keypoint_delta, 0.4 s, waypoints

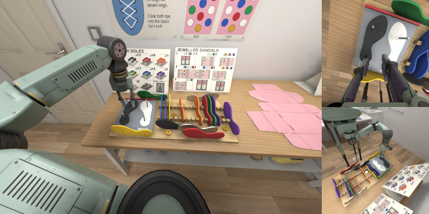R -163 360 392, -1 100 1, 97 0 24, 33. Base. Head 3 45. Camera 496, 0 71 71, 100 0 0

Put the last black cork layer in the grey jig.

R571500469529501490469501511 B500500500
